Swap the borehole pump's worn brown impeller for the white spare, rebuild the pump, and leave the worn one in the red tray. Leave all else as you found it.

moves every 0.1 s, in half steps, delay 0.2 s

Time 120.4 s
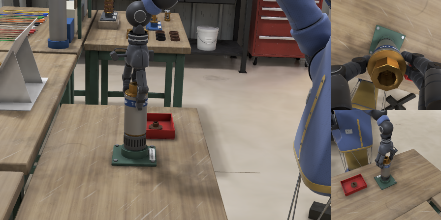C520 R483645649500600500489500599061t500459676i515541678m485542678e566513721

R502498498500606498500
R502498498500606500500
R502498498500608500500e465532527
R502498496500604500500
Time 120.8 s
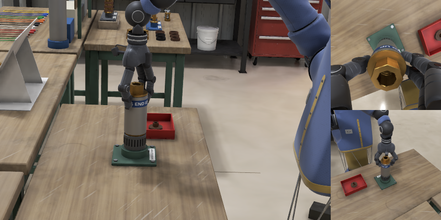C520 R483645650500600500564500577061t500458676i515541678m485542678e558519729

R502498496500602500500
R502498496500602500500
R502498496500602500500e470532517
R502498496500600500500
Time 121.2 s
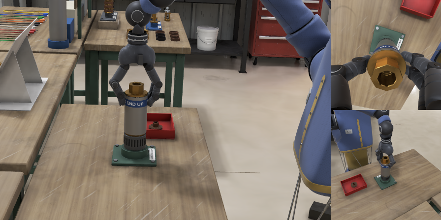C520 R483645650500600500600500508061t500458676i515541678m485542678e552526735

R502498496500602500500
R502498496500602498500e470536515
R502498496500602498500
R502498496500600500500
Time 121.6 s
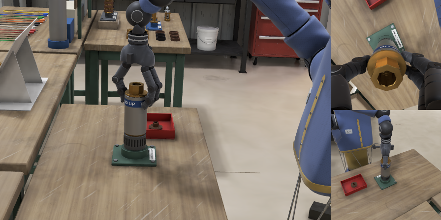C520 R483645650500600500577500436061t500458676i515541678m485542678e546533740

R502498496500598500500e476532512
R502498496500598500500
R502498496500598500500
R500498498500598500500e478530508
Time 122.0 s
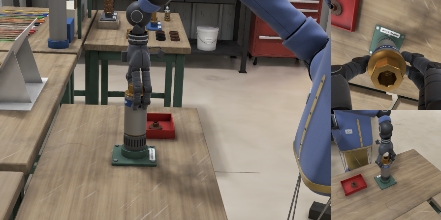C520 R483645650500600500512500401061t500458676i515541678m485542678e541539743

R500498496500596500500
R502498496500596500500t500528492i500478495m500477495e484524506
R502498498500586500500t500511498i500492499m500491499e502496496
R502498498500574500500t500499500i500501500m500501500e520470486
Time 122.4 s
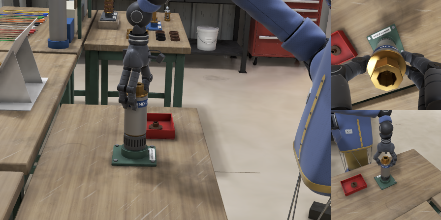C520 R484645650500600500442500418061t500458676i515541678m485542678e537545745

R502498498500546500500t500498500i500502500m500502500e518474488
R500498498500518500500t500497500i500503500m500503500
Rt500496500i500503500m500503500
Ri500503500
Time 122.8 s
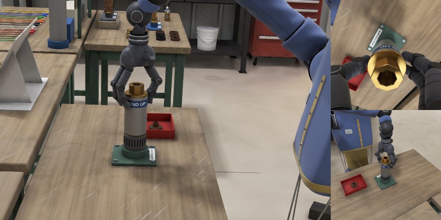C520 R484645650500600500412500452066t500456676i515543678m485545678e541540743

hold
Rt500498500
R504496498500486500500i500501500e508486494
R502498498500458500500e518474488
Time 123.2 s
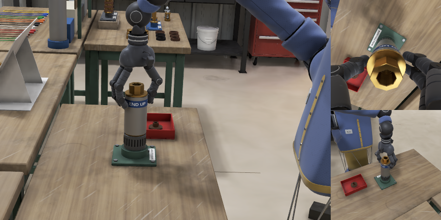C520 R483645650500600500412500452072t500452676i515546678m485547678e541540743

R502496498500430500500
R502498498500410500500e518476486
R500498500500400500500
R500498500500400500500e522472482
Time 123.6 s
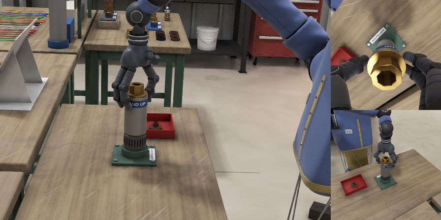C520 R483645650500600500444500417073t500451676i515547678m485547678e545534740

R500498498500400502500
R502498498500398502500e524472478
R500496498500396500500
R500496496500398500500e524472474
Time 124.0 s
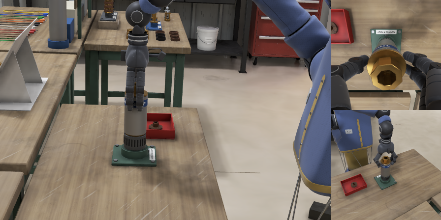C520 R483645650500600500518500402073t500451676i515547678m485547678e551527736

R500498496500398500500
R500498498500396500500e527472471
R502498498500394500500
R502496496500394502500e531474467
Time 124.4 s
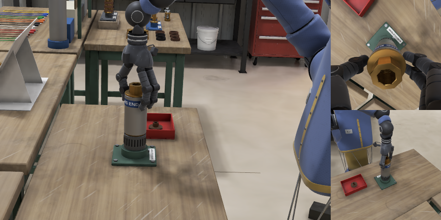C520 R483645650500600500582500442073t500451676i515547678m485547678e557520730

R502498496500392500500
R502496496500392500500e529476463
R500496496498392500500
R502498496498392500500e529478461
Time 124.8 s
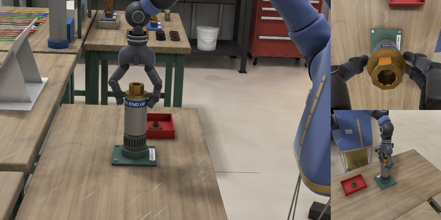C520 R483645649500600501598500519073t500451676i515547678m485547678e564514722

R502498498500392502500
R504498496500394502500
R504498496500394500500
R504498498500392500500e527488455
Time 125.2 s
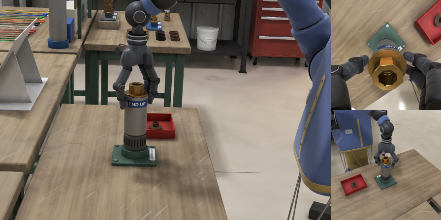C520 R483645649500600500553500585073t500451676i515547678m485547678e571509713

R504498498500394500500
R502496498500400500500e515496472
R502496498498406500500e500502492
R502498500498406500500e496502502
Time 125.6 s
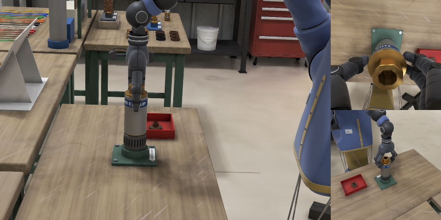C520 R483645649500600500477500597073t500451676i515547678m485547678e577507704

R502498500500406500500e494502502
R504498498500410500500t500505500i500495500m500495500e490504508
R504498498500420500500e486506516
R502498500500440500500m500495500e488506510
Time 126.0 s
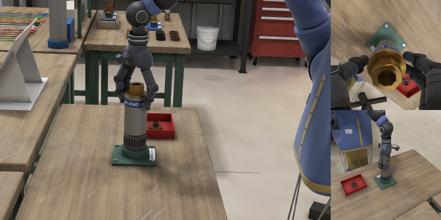C520 R484645649500600500420500559072t500452676i515546678m485547678e577506704

R502498498500472500500t500504501i500501500m500501500
R502498496502506500500t500500501i500499500m500499500
R502498496502542500500t500511499i500491499m500491499
R500498496500572500500t500524494i500480496m500479496
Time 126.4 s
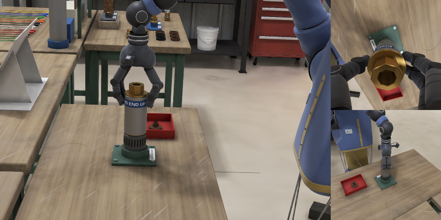C520 R484645649500600500408500539066t500456677i515544678m485545678e576507706

R500498498500592500500t500534489i500472494m500471493
R502498498500602500500
R502498498500606500500t500535488i500472493m500471493
R502498498500608500500
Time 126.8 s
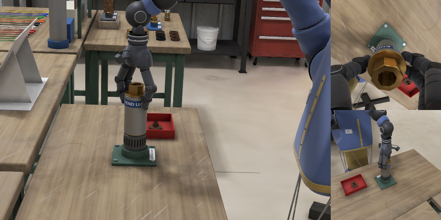C520 R483645649500600500449500586061t500459676i515541678m485542678e570510714

R502498498500608500500
R502498498500608500500e463528533
R502498498500608500500
R502498498500608500500
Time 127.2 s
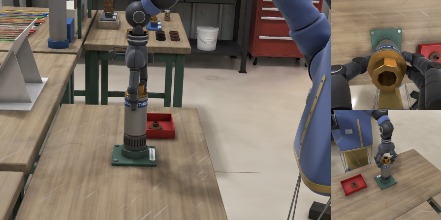C520 R483645649500600500528500596061t500459676i515541678m485542678e563515724

R502498498500608500500
R502498498500606500500e465534527
R502498496500604500500
R504498496500602500500
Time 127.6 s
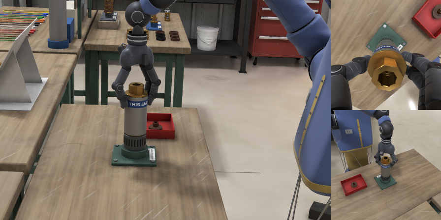C520 R483645650500600500589500546061t500459676i515542678m485542678e556521731

R502498498500600500500e468534523
R502498496500602500500
R502498496500602500500e470534519
R502498496500602500500
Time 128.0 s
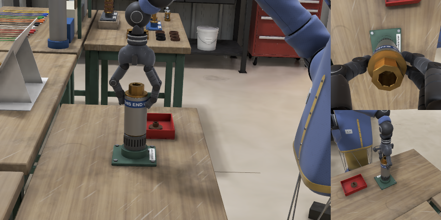C520 R483645650500600500596500470061t500459676i515541678m485542678e549529737

R502498496500602500500e474534516
R502498496500602500500
R502498496500600500500
R502498496500598500500e476530510
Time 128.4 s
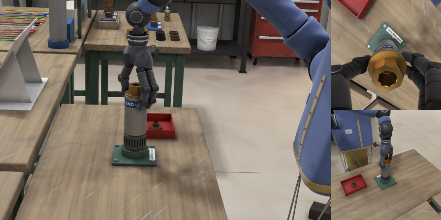C520 R483645650500600500548500412061t500459676i515541678m485542678e544535741

R502498496500598500500
R500498496500598500500
R500498496500596500500e480530506
R500498496500598500500
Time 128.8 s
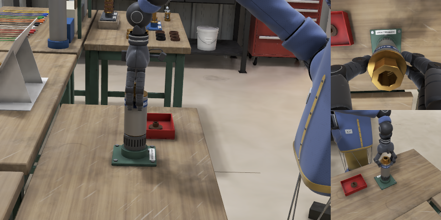C520 R484645650500600500476500403061t500459676i515541678m485542678e539542745

R500498496500592500500t500520495i500484497m500484497e490512498
R500498496500582500500t500502500i500498500m500498500e512478488
R500498496500562500500t500499500i500501500m500501500e520466482
R500496498500530500500t500498500i500503500m500503500
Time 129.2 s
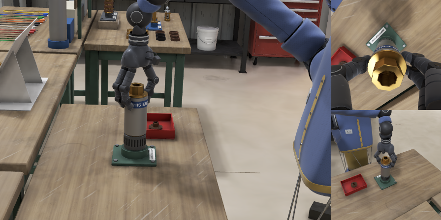C520 R484645650500600500420500440062t500458676i515542678m485542678e539543744

Rt500497500i500504500m500504500
Rt500496500i500504500m500504500
R502498498t500496500i500504500m500502500
Ri500502500m500501500
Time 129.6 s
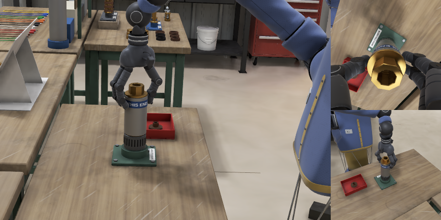C520 R483645650500600500413500451070t500454676i515546678m485546678e540540744

R502498496500498500500t500499500
R502498498500474500500e514480486
R502498498500442500500
R502496498500418502500e520470482
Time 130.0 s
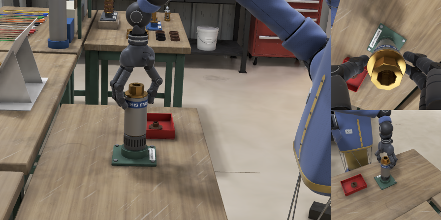C520 R483646650501600500417500444073t500451676i515547678m485547678e542538743

R500498500500406502500
R500498500500400500500e520472480
R500498498500398500500
R500496498500398500500e522472476
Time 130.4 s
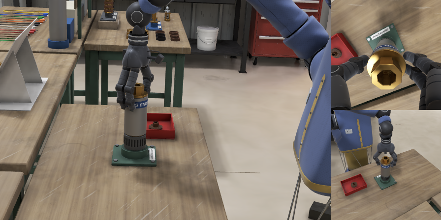C520 R483645650500600500471500404073t500451676i515547678m485547678e547531739

R502496498500398500500
R500498498500398502500e524472474
R500498498500400502500
R502498496500398500500e527474471
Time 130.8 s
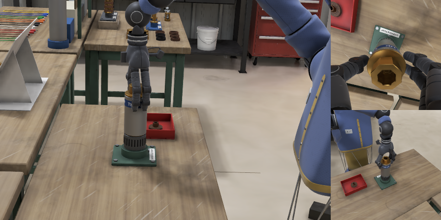C520 R483645650500600500545500411073t500451676i515547678m485547678e553525734

R502498496500394500500
R502496496500394500500e529474467
R500496496500392500500
R502498496500392502500e529474463
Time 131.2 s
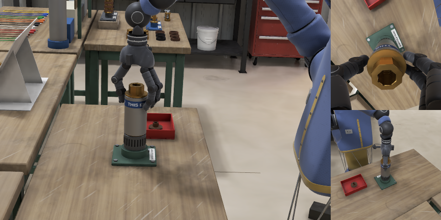C520 R483645650500600500595500469073t500451676i515547678m485547678e559518727

R502498496498392502500
R502496498500392500500e529478461
R502498498500394500500
R502498496500394500500e529482457
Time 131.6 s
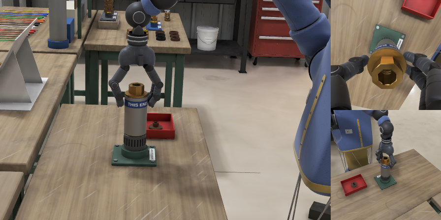C520 R483645649500600500587500548073t500451676i515547678m485547678e567512719

R502496498500394500500
R504498498500392500500
R504498498498394500500e527488457
R504498498498398500500e521492462
